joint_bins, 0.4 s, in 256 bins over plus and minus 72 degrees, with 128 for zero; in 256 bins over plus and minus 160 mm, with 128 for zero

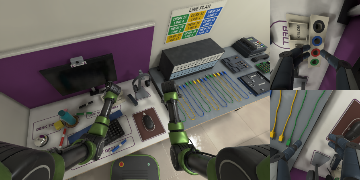R joints -4 5 98 -26 -72 -139, 551 -236 885, 0 -1 -100, -81 59 -1, 72, tips 0 -45 145, 12 44 147, -12 44 147. L joints -11 12 77 -39 -51 -126, 630 188 829, 18 10 -98, 86 46 20, 26, tips 0 22 145, 12 -21 147, -12 -21 147. Torso joints 697. Base. Head 0 57. Camera 104 0 1689, 54 0 -84, 0 -100 0

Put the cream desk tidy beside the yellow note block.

128 128 128 128 128 128 148 128 128 128 128 128 128 128 128 128 128 129 127 128 128 127 61 128 132 128 128 124 128 128 124 128 128 128 128 128 128 128
